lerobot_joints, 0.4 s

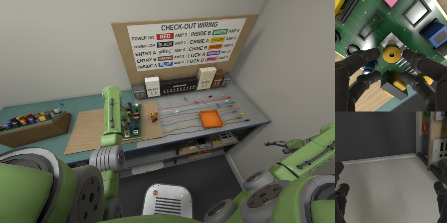R joints 56 -15 88 43 67 -156 -1, 319 -543 126, 0 0 -100, 98 20 0, 126, tips 18 -74 147, 18 74 147, -18 74 147, -18 -74 147. L joints 16 -16 88 34 51 -141 93, 474 328 78, -7 5 -100, -57 -82 0, 30, tips 18 23 147, 18 -23 147, -18 -23 147, -18 23 146. Torso joints 731. Base. Camera 108 6 711, 62 5 -79, 9 -100 0
{"right_j1.pos": 55.5, "right_j2.pos": -15.0, "right_j3.pos": 87.6, "right_j4.pos": 43.1, "right_j5.pos": 66.8, "right_j6.pos": -155.6, "right_j7.pos": -0.6, "right_grip.pos": 100, "right_thumb_x.pos": 18.4, "right_thumb_y.pos": -73.8, "right_thumb_z.pos": 146.7, "right_index_x.pos": 18.4, "right_index_y.pos": 73.7, "right_index_z.pos": 146.7, "right_middle_x.pos": -18.4, "right_middle_y.pos": 73.7, "right_middle_z.pos": 146.7, "right_ring_x.pos": -18.4, "right_ring_y.pos": -73.7, "right_ring_z.pos": 146.7, "left_j1.pos": 16.3, "left_j2.pos": -16.1, "left_j3.pos": 88.0, "left_j4.pos": 34.4, "left_j5.pos": 51.0, "left_j6.pos": -141.2, "left_j7.pos": 92.8, "left_grip.pos": 24, "left_thumb_x.pos": 18.2, "left_thumb_y.pos": 22.8, "left_thumb_z.pos": 147.0, "left_index_x.pos": 18.4, "left_index_y.pos": -23.2, "left_index_z.pos": 147.0, "left_middle_x.pos": -18.4, "left_middle_y.pos": -22.5, "left_middle_z.pos": 146.6, "left_ring_x.pos": -18.4, "left_ring_y.pos": 22.8, "left_ring_z.pos": 146.4, "t1.pos": 730.6, "forward.pos": 0.0, "left.pos": 0.0, "turn_left.pos": 0.0}

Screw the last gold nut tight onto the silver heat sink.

{"right_j1.pos": 55.6, "right_j2.pos": -15.5, "right_j3.pos": 89.7, "right_j4.pos": 41.0, "right_j5.pos": 65.6, "right_j6.pos": -154.3, "right_j7.pos": -1.8, "right_grip.pos": 100, "right_thumb_x.pos": 18.4, "right_thumb_y.pos": -73.8, "right_thumb_z.pos": 146.7, "right_index_x.pos": 18.4, "right_index_y.pos": 73.6, "right_index_z.pos": 146.7, "right_middle_x.pos": -18.4, "right_middle_y.pos": 73.6, "right_middle_z.pos": 146.7, "right_ring_x.pos": -18.4, "right_ring_y.pos": -73.6, "right_ring_z.pos": 146.7, "left_j1.pos": 16.7, "left_j2.pos": -16.1, "left_j3.pos": 89.8, "left_j4.pos": 32.1, "left_j5.pos": 56.8, "left_j6.pos": -143.3, "left_j7.pos": 148.6, "left_grip.pos": 24, "left_thumb_x.pos": 18.2, "left_thumb_y.pos": 22.7, "left_thumb_z.pos": 147.0, "left_index_x.pos": 18.4, "left_index_y.pos": -22.5, "left_index_z.pos": 147.0, "left_middle_x.pos": -18.4, "left_middle_y.pos": -22.3, "left_middle_z.pos": 146.6, "left_ring_x.pos": -18.4, "left_ring_y.pos": 22.8, "left_ring_z.pos": 146.4, "t1.pos": 727.8, "forward.pos": -0.1, "left.pos": 0.2, "turn_left.pos": 0.0}
